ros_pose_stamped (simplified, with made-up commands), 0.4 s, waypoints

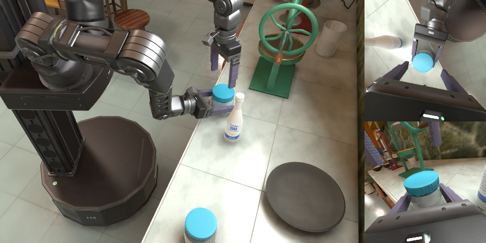R 586 -78 39, 87 42 -26, 44 -90 0, 85. L 570 -72 153, 5 -3 -100, -47 88 -5, 101. Camera 438 -877 815, -1 66 -75, 100 2 1
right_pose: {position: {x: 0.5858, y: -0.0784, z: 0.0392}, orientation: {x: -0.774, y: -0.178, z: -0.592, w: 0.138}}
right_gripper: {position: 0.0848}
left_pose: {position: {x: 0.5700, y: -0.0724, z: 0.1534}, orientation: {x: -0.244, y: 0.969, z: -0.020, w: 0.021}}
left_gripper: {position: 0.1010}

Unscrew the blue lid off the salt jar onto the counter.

right_pose: {position: {x: 0.5855, y: -0.0789, z: 0.0384}, orientation: {x: -0.773, y: -0.179, z: -0.593, w: 0.137}}
right_gripper: {position: 0.0661}
left_pose: {position: {x: 0.5773, y: -0.0819, z: 0.1193}, orientation: {x: -0.058, y: 0.998, z: 0.001, w: 0.000}}
